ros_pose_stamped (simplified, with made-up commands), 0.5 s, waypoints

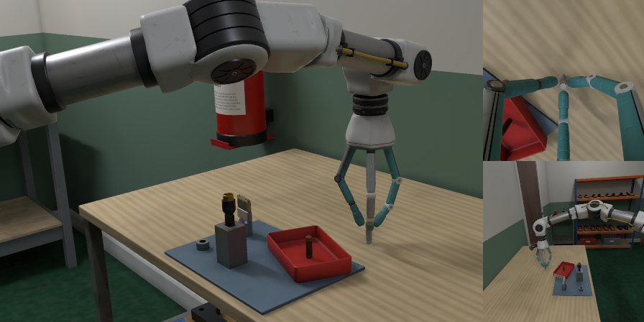R 677 -456 43, 0 0 -100, 8 -100 0, 15, tips 0 -16 198, 11 7 198, -11 7 198. Base. Camera -216 -1017 476, 68 67 -28, 69 -72 -5
pose: {position: {x: 0.6772, y: -0.4555, z: 0.0426}, orientation: {x: -0.999, y: -0.039, z: 0.002, w: 0.001}}
gripper: {position: 0.0152}
thumb: {thumb_x: 0.0000, thumb_y: -0.0160, thumb_z: 0.1983}
index: {index_x: 0.0113, index_y: 0.0067, index_z: 0.1981}
middle: {middle_x: -0.0110, middle_y: 0.0066, middle_z: 0.1982}
base: {forward: 0.0000, left: 0.0000, turn_left: 0.000}

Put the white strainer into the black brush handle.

pose: {position: {x: 0.6769, y: -0.4555, z: 0.0369}, orientation: {x: -0.999, y: -0.039, z: 0.001, w: 0.001}}
gripper: {position: 0.0127}
thumb: {thumb_x: 0.0000, thumb_y: -0.0121, thumb_z: 0.1997}
index: {index_x: 0.0104, index_y: 0.0061, index_z: 0.1993}
middle: {middle_x: -0.0096, middle_y: 0.0055, middle_z: 0.1995}
base: {forward: 0.0001, left: 0.0001, turn_left: 0.000}
